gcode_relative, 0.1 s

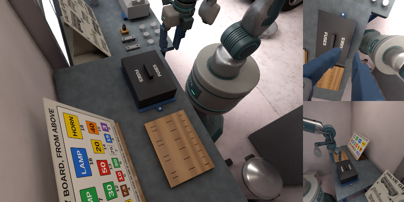R 361 33 1060, 0 0 -100, -99 -14 0, 34. Camera 602 475 1524, -19 -45 -88, -96 26 7

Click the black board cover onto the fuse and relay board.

M2
